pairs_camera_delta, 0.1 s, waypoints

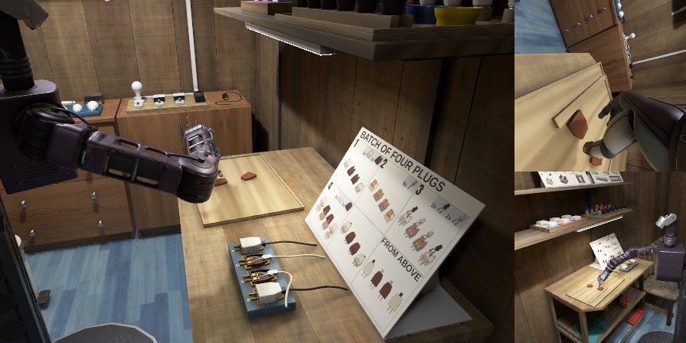R -131 -4 1255, 48 70 53, -38 -38 84, 29, tips 13 11 105, 13 68 105, 5 37 62, -8 34 55, -18 33 50. Base. Camera 587, -2 -91 -42

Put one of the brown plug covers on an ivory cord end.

position x=-2 y=+15 z=+14 rotation rx=+0.3 ry=+0.1 rz=+0.0 thumb thumb_x=+0 thumb_y=+0 thumb_z=+0 index index_x=+0 index_y=-1 index_z=+0 middle middle_x=-1 middle_y=+0 middle_z=+0 ring ring_x=+0 ring_y=-1 ring_z=+0 little little_x=+0 little_y=+1 little_z=-2 | base forward=+0 left=-1 turn_left=+0.0
